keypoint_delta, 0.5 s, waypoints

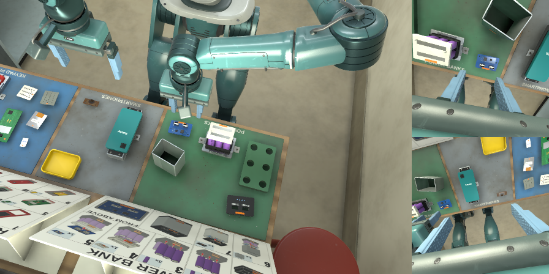R -222 563 440, 0 100 0, -97 0 26, 110. L -22 706 423, 0 100 1, -97 -1 23, 54. Base. Camera 815, 3 90 44, 100 -4 0

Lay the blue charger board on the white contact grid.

R500500500 L479509511499500500499501501 B500500500
